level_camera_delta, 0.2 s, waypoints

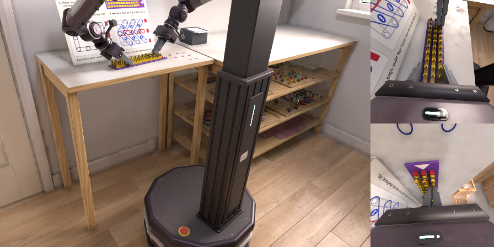R -116 377 1276, -47 75 -47, 71 1 -70, 2. L -234 396 1181, 52 68 52, 71 1 -71, 50. Base. Camera 1216, 3 51 86, 100 -7 0

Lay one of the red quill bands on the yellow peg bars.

R493503504499500501503 L502512497498501502499 B499500500
